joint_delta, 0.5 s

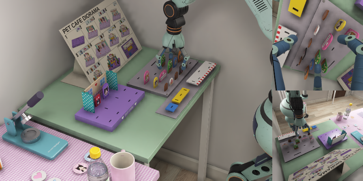R joints 21 25 109 7 33 -15, 429 -170 94, 6 -1 -100, 98 -19 6, 95, tips 0 -56 147, 48 28 147, -48 28 147. Torso joints 240. Base. Camera 16 1254 981, 31 -76 -57, -93 -35 -4

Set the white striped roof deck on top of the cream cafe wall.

R608528545534460370501t500500500i500500500m499499500
